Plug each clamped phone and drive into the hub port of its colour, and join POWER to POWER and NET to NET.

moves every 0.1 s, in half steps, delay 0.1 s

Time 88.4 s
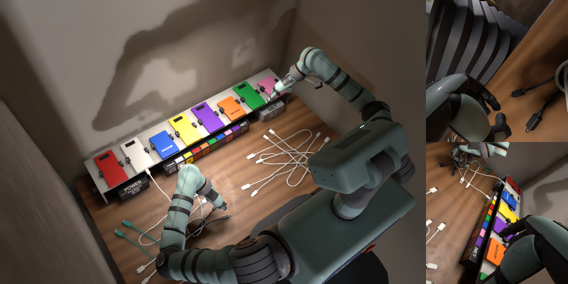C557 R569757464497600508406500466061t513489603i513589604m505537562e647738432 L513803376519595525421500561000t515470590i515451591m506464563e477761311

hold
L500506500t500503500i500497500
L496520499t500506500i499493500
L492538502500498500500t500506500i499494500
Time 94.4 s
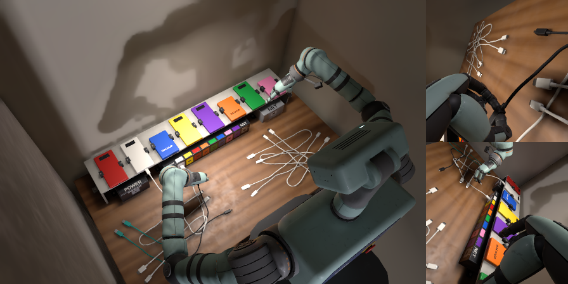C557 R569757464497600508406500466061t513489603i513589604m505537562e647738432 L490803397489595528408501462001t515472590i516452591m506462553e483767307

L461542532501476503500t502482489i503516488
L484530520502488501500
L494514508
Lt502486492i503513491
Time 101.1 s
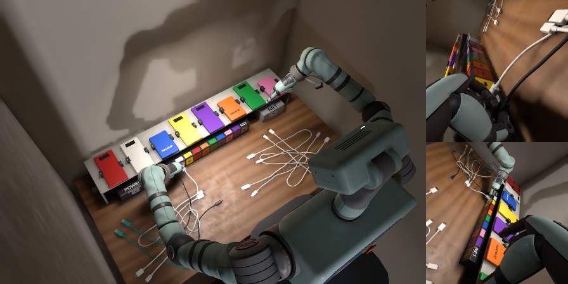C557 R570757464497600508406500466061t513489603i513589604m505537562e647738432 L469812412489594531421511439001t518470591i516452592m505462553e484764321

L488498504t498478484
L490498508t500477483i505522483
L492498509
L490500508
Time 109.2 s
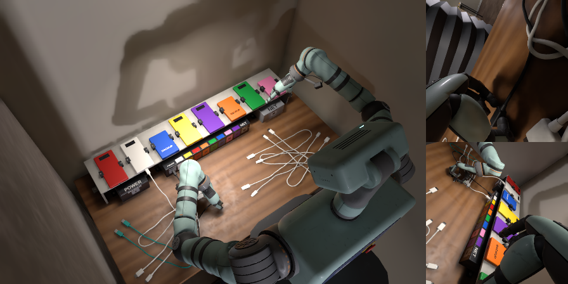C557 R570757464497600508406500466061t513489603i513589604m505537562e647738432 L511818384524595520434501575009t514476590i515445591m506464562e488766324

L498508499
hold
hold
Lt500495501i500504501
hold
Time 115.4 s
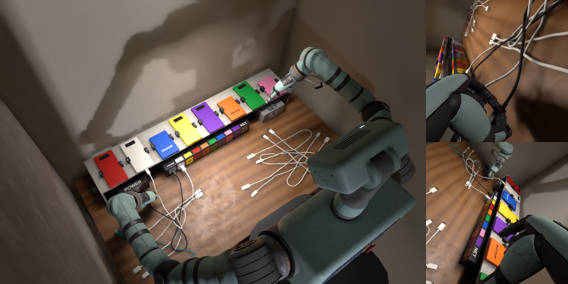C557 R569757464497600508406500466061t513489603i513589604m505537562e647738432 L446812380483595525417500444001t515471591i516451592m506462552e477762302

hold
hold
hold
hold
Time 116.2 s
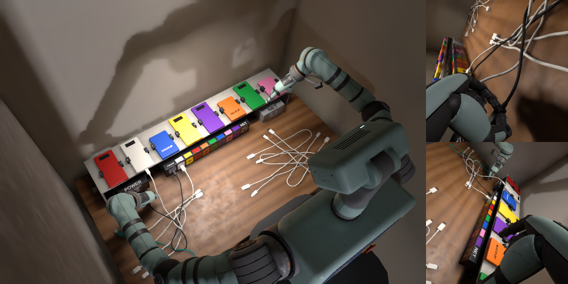C557 R569757464497600508406500466061t513489603i513589604m505537562e647738432 L445812381485596525417501444001t515471590i516451592m506462553e476761304

L469502513493498488500
L479500513496500492500t501488494i502511494
L489498509498500496500t501486492i502513492
Lt501491496i499509495
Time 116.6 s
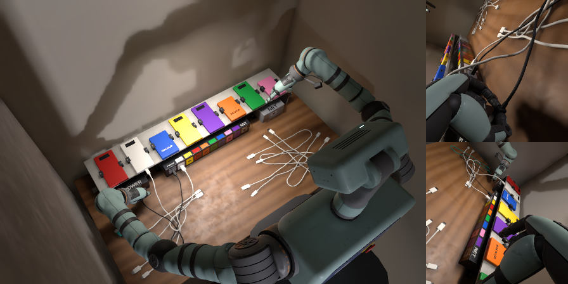C557 R569757464497600508406500466061t513489603i513589604m505537562e647738432 L438812383493597521418506443001t515470590i518452592m506462553e472755315

Li496509495
hold
Lt502491495
hold
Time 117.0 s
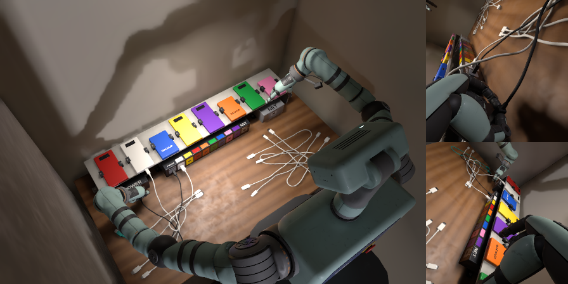C557 R569757464497600508406500466061t513489603i513589604m505537562e647738432 L438812384493598521418507443001t514470591i517451592m506462553e472754317

hold
hold
hold
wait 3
L499500502502498501500
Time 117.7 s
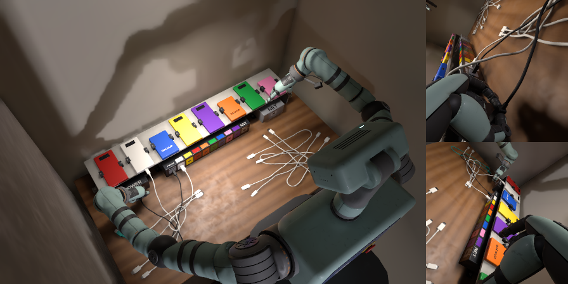C557 R569757464497600508406500466061t513489603i513589604m505537562e647738432 L438812384493598521418506443001t514470590i517451592m506462553e472754317

L495498504
L495500504t503491495
L497500505
L498502506
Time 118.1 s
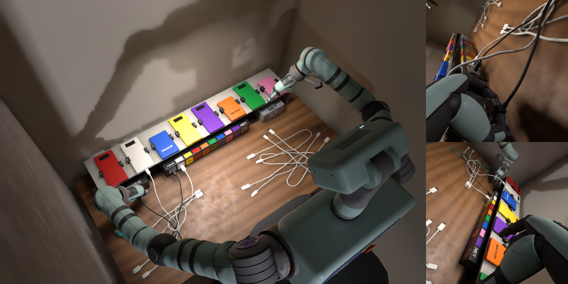C557 R569757464497600508406500466061t513489603i513589604m505537562e647738432 L437811385493597522419507442001t515470590i517451592m506462553e472753318

L498502506
L496500502
Lt501488494i500511493
L497502501500498500500t502487493i501513491
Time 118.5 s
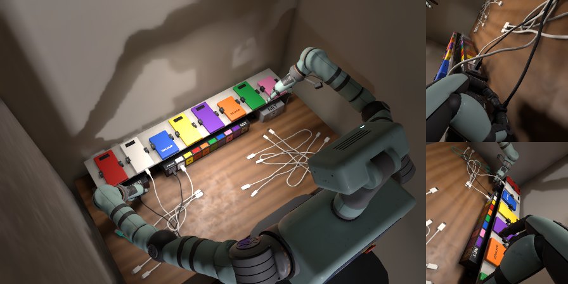C557 R570757464497600508406500466061t513489603i513589604m505537562e647738432 L436811386492597522419507442001t516470590i517451592m506462553e471751320

L499502502t502485492i501515490
Lt502483490i501517488
Lt503481488i504518487
Lt502480488
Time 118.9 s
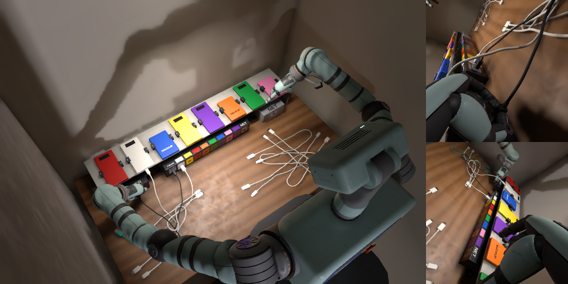C557 R570757464497600508406500466061t513489603i513589604m505537562e647738432 L436811386492597521419507442001t516470591i516451592m506462553e471751321

hold
Lt502479485i505521484
L500502500t503477484i506522482
L497502501t503477483
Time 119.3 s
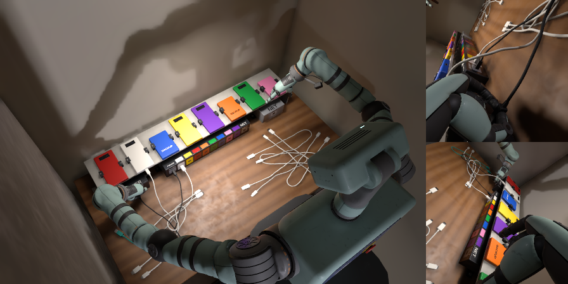C557 R570757464497600508406500466061t513489603i513589604m505537562e647738432 L436811386492597521419506442001t516470591i515451592m506462553e471751321

L496502502
L496502502
L494502501
L493502503500500500500
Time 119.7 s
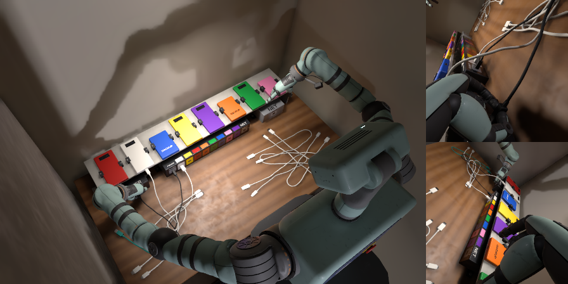C557 R570757464497600508406500466061t513489603i513589604m505537562e647738432 L436811387492597522419506442001t517470591i515451592m506462553e471751322

L493502503
L492500502
L493498503
L497500505
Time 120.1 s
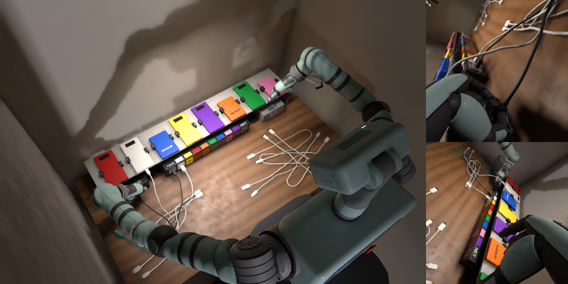C557 R570757464497600508406500466061t513489603i513589604m505537562e647738432 L435811387492597521419506442001t517470591i515451592m506462553e471750323

L495502504
L493504503
L492504504
L491502503
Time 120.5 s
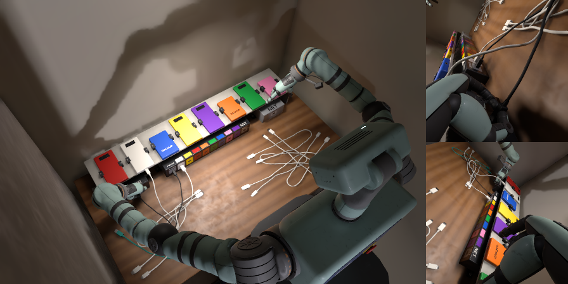C557 R570756463497600508406500466061t513489603i513589604m505537562e647738432 L435811387492597521419506442001t518470591i515451592m506462553e471749324

L491502503t500477484i505523481
hold
Lt501477483
hold
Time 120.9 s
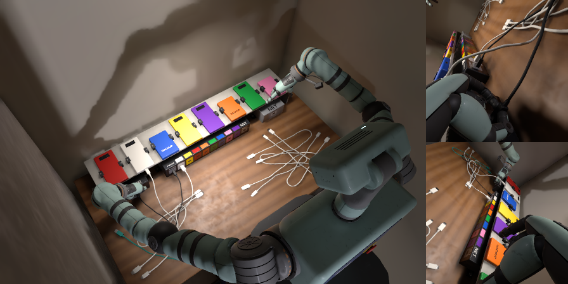C557 R570757464497600508406500466061t513489603i513589604m505537562e647738432 L435811388492597522419506442001t518469591i516451592m506462553e471748325

hold
L495502504
hold
L492502504
hold
L491502506
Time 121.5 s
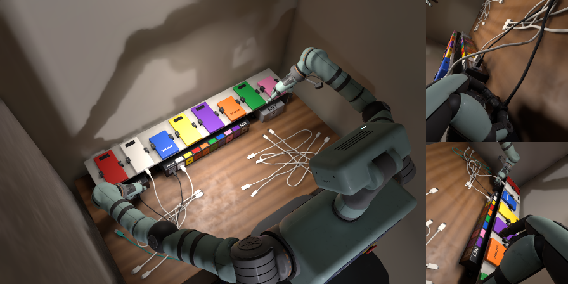C557 R570756463497600508406500466061t513489603i513589604m505537562e647738432 L435811388492597522419506442001t518469591i516451592m506462553e471747326

hold
L491502506
hold
hold
L493502503t500487493i502513492
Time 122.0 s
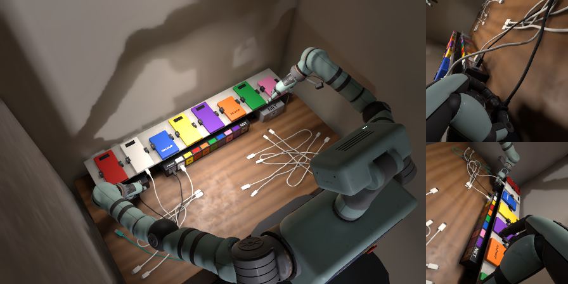C557 R570756463497600508406500466061t513489603i513589604m505537562e647738432 L435811388492597522418506443001t518469591i516451592m506462553e471747327

L494502501t499500500i500501500
L497502498t500501500i500499500
L498502496t500502500i501499500
L498500496497498505500t501503500i501498500
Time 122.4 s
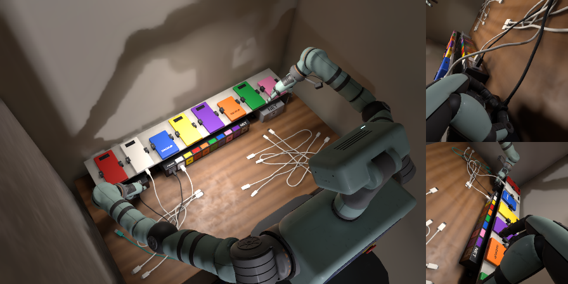C557 R570757464497600508406500466061t513489603i513589604m505537562e647738432 L435811388492597522419506442001t518470591i515450593m505462553e471748325

L501494496493500510500t500503500i500498500
L506482495494502508500t499506500i500495499m500502503
L513466495499508502500t497505500i499496498m500501505
L530442491500518500500t497503500i499498499m500502507
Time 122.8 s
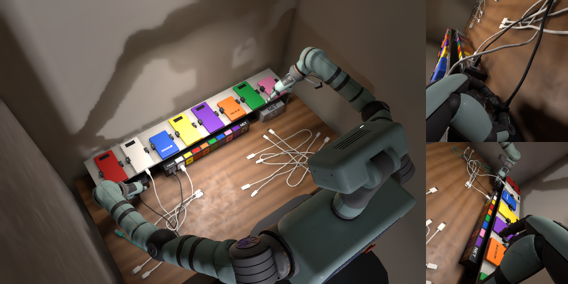C557 R569757464497600508406500466061t513489603i513589604m505537562e647738432 L435809387487597518418500443006t518473591i516446593m506462553e471751320

L547426488502526501500m500500505
L565430483503534499500m500500504
L577442483501542498500m500500503
L589464483501546498500
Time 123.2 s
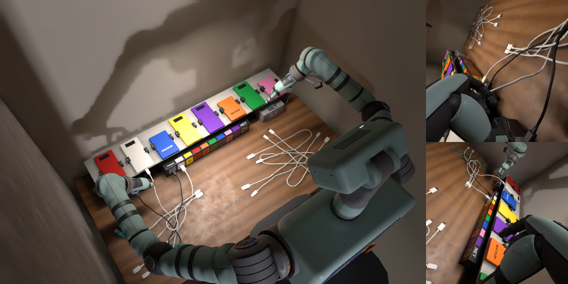C557 R569757464497600508406500466061t513489603i513589604m505537562e647738432 L444795385490597522409499459010t515476591i515444592m506464560e470753311

L595484485504548498500
L598498492504550498500
L597506500504552498500
L591516512502552497500
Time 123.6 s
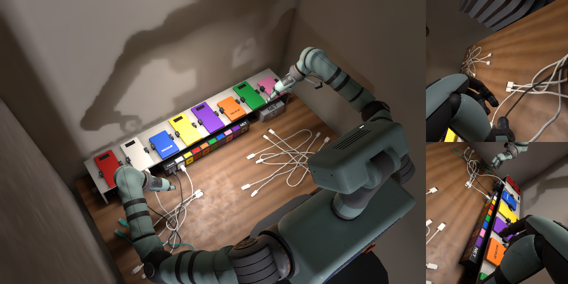C557 R569757464497600508406500466061t513489603i513589604m505537562e647738432 L465789382498597526400499494010t515476591i515444592m506464562e470755307

L587522521502554497500
L581528531504554498500
L571532534504554498500
L556532528504552498500
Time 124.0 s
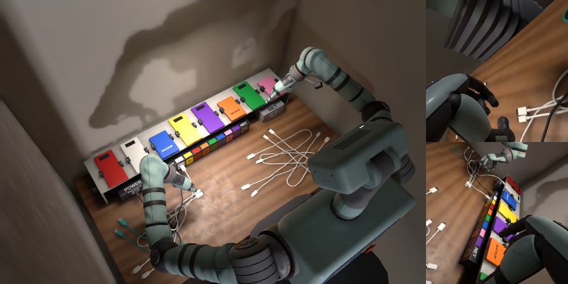C557 R569757464497600508406500466061t513489603i513589604m505537562e647738432 L484794387510596527406500534010t515476591i515444592m506464562e474756316

L539530521503548499500
L524522511503536499500
L511514502501522498500
hold
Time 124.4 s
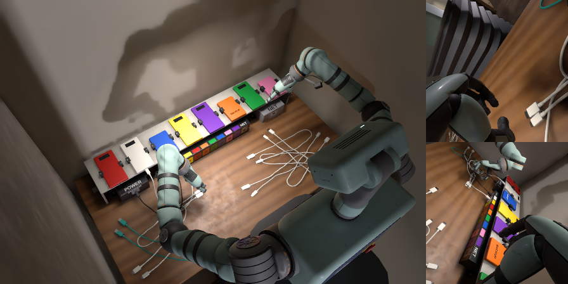C557 R569757464497600508406500466061t513489603i513589604m505537562e647738432 L494800392520595523424500565010t515476591i515444592m506464562e479756328

hold
L501502498502500501500
L500502500
hold
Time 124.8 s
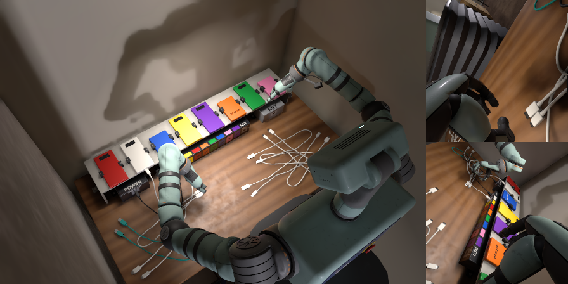C557 R569757464497600508406500466061t513489603i513589604m505537562e647738432 L494801392521595523427500568010t515476591i515444592m506464562e480756329

L501506498t499503500i499497500
L502530497500504500500t499509501i499492500e518516505
L503554495500510500500t498510500i498490500
L505566496500512500500
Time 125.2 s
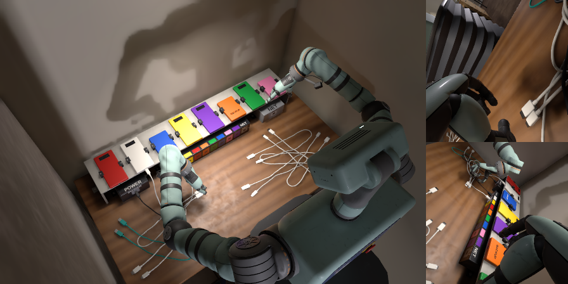C557 R569757464497600508406500466061t513489603i513589604m505537562e647738432 L495805392522595522428500570017t514481591i514439592m506464562e481757330

L505562496500510500500
L502548497
L501532498501502503500t500501500
L501520498
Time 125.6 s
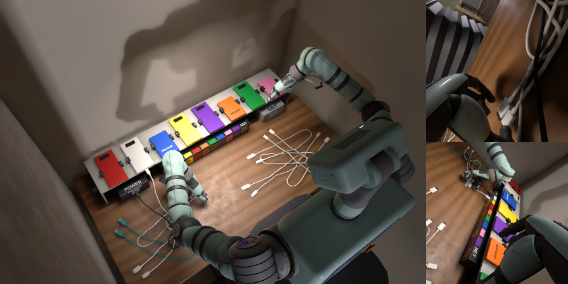C557 R569757464497600508406500466061t513489603i513589604m505537562e647738432 L495817392524595521433501574025t513487591i513434592m506464562e488761334

L501512498
hold
hold
hold
Lt501495500i501505501
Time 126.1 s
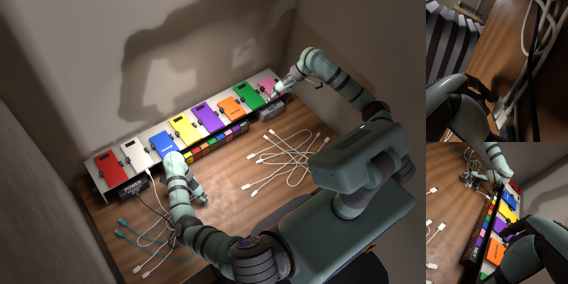C557 R570757464497600508406500466061t513489603i513589604m505537562e647738432 L495818392523595521433500574026t513487591i513434591m506464562e489761334

hold
hold
Li500505500
hold
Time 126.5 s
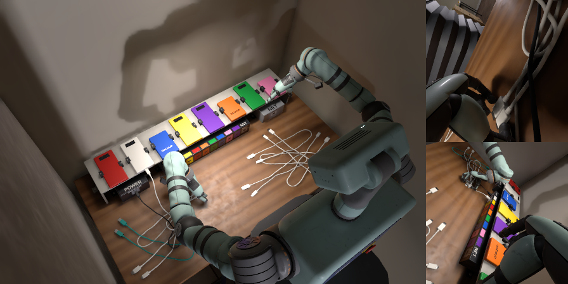C557 R570757464497600508406500466061t513489603i513589604m505537562e647738432 L496818392523595521433500574020t514483591i514437591m506464562e489761334

Lt500501500i501505500
Lt500504500i501505501
hold
Li501504501
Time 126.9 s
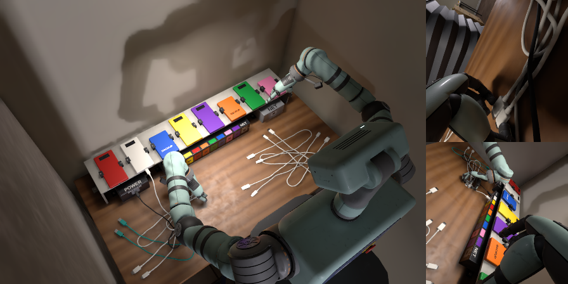C557 R570757464497600508406500466061t513489603i513589604m505537562e647738432 L496819392523595521433500574019t514484590i514441591m506464562e489761334

Li500504501
Li500504501
Li500504501
Li501504501
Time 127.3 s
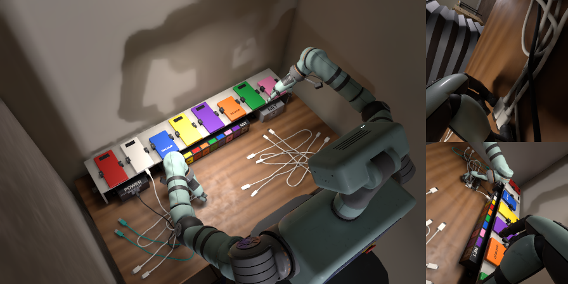C557 R570757464497600508406500466061t513489603i513589604m505537562e647738432 L496818392523595521433500574019t514486590i514445591m506464562e489761334

Li501504500
Li501504500
Lt500499500i500501500
Lt500496499i500502499m500500499
Lt500494499i500504498m500500497
L504502501500498500500
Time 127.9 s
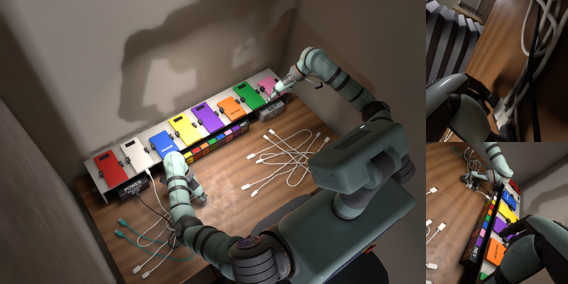C557 R570757464497600508406500466061t513489603i513589604m505537562e647738432 L496819392523595521433500574017t513486590i515447591m506464562e489761334

L514498505500496500500t500495499i501505499m500500497
L529496515500494500500i501507498m500500497
L545494526500490500500t500496499
L556494531500488500500m500500497
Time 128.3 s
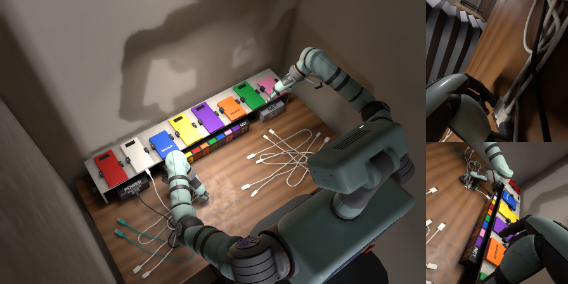C557 R569757464497600508406500466061t513489603i513589604m505537562e647738432 L499818394522595521431500572015t514482591i515446592m506464558e490762335

L550498527501490498500t500496498
L525500512m500500497
hold
hold
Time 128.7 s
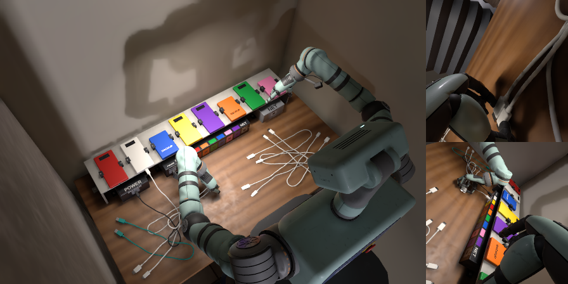C557 R570757464497600508406500466061t513489603i513589604m505537562e647738432 L508817399521595523426500567014t514482591i514445592m506464555e494763338

Lm500499499
Lm500499499
hold
Lm500499499
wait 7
Lt499497498
hold
hold
hold
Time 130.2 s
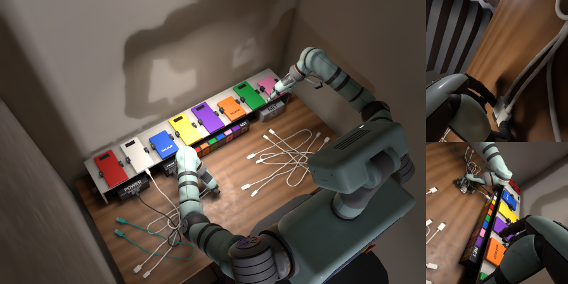C557 R569757464497600508406500466061t513489603i513589604m505537562e647738432 L508817399521595523426500567015t514482591i514445592m506462553e494763337

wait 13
L516502508500496500500
L534502518500492500500
L540502520502492501500
L537504520502492501500
